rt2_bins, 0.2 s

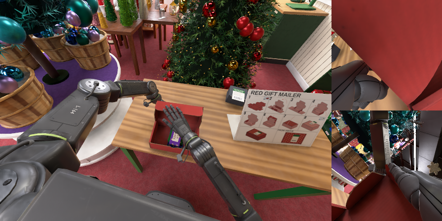R 444 74 174, 57 46 -68, 42 56 72, 26, tips 46 87 62, 22 122 79, 4 129 85, -15 124 80, -34 103 69. L 547 145 65, -19 3 -98, -11 99 5, 0, tips 28 -65 79, 24 -92 102, 5 -34 54, -8 -32 49, -19 -32 46. Base. Head 15 52. Camera 128 20 681, 60 16 -78, 26 -97 0

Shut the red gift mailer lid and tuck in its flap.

0 120 127 112 128 114 129 176 128 128 128 128 127 129 128 128 128 128 128 128 128 127 129 127 128 128 128 128 128 255 128 128 128 128 128 128 128 128 128 128 128 128 128 128 128 128 128 128 128 128
